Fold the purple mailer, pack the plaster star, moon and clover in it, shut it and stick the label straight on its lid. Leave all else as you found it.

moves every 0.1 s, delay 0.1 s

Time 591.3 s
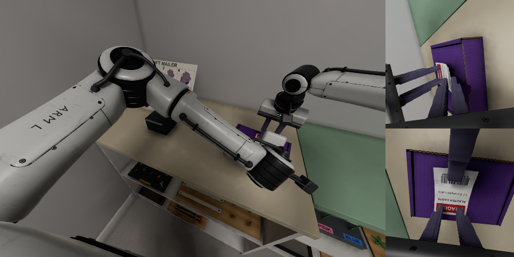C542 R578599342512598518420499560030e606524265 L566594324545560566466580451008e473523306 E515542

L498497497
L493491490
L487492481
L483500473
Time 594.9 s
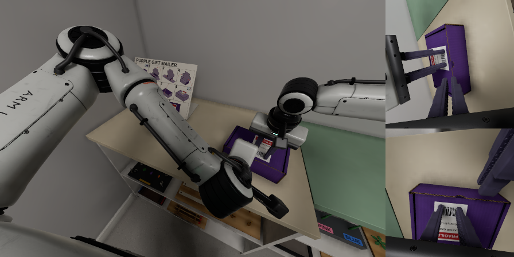C542 R564600321512598518420499560030e611519259 L543590313545560566466580451008e459517309 E515542

hold
L500501501
L500501502
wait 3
R503489499500500501530 L491495511494501502540
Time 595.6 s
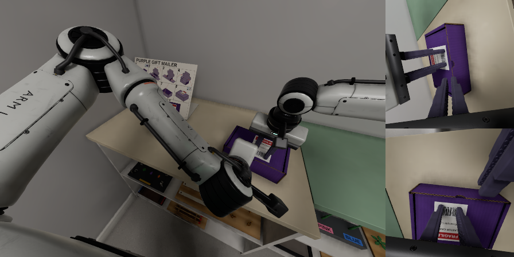C542 R564600321512598518420499560030e610519259 L543590313545560566466580451008e459517309 E515542

R508475495500502502500 L481490522489502504540
R520469484502507504500 L477486525487502504540
R533473472504512506500 L478486524487502504540
R540475467505514507500e536499444 L480486523487502504525
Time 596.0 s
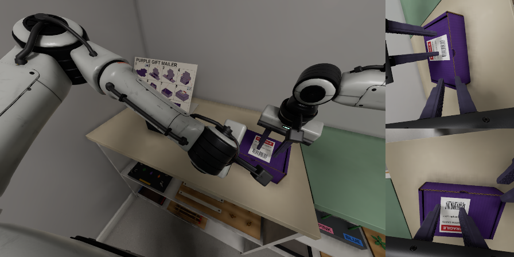C542 R569591318510598518423496563053e616517253 L537587320543570557462571441035e443513310 E515542

R540475466504515507500e531501441 L479487524487502504500
R539475466504515507500 L478487525488502503500
R539475466504514507500 L478488524488502503500
R540476466504514507500 L478488524487502504500
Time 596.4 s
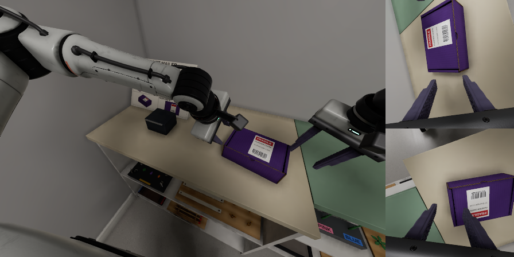C542 R586580303503597525440482578060e630518227 L527580331541582540456556430060e426511307 E515542

R537477468503513507500 L480488523488502504500
R523486480501508504500 L488493513493501503500
R508496494500503501500 L496499504
L499501501500500500500
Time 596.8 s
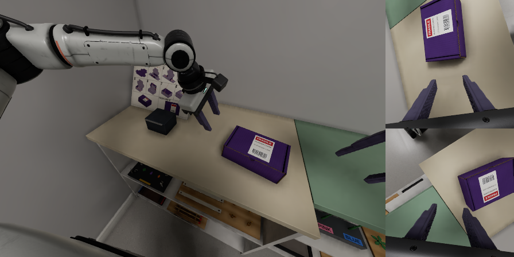C542 R600571291499595530456472586060e634526206 L519575340538589525452542423060e420512307 E515542

L500501500
R500500500
hold
L500501499
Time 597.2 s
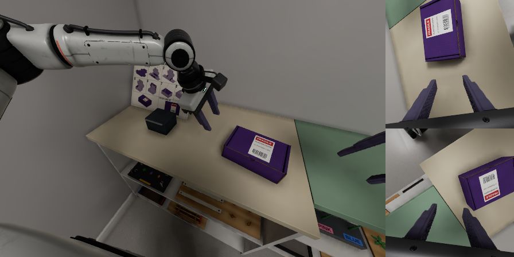C542 R601571291499595530457473586060e635526206 L519576340538589525452542423060e420513307 E515542

hold
L500500499
hold
hold
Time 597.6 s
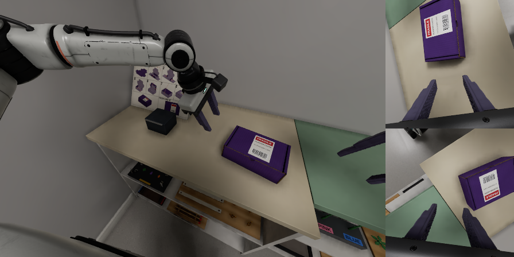C542 R601571291499595530457473586060e635526206 L519576340538589525452542423060e420513307 E515542

hold
hold
hold
hold
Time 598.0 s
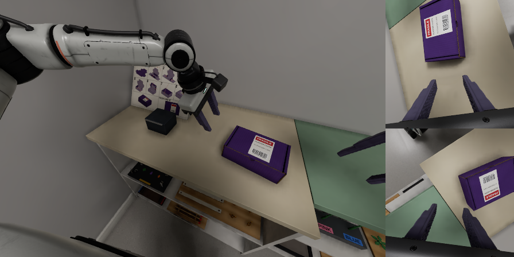C542 R601571291499595530457473586060e635526206 L519576340538589525452542423060e420513307 E515542

hold
hold
hold
hold
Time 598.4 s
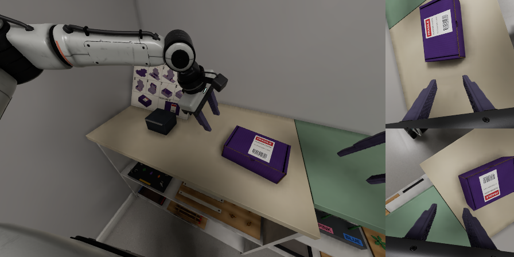C542 R601571291499595530457473586060e635526206 L519576340538589525452542423060e420513307 E515542

done
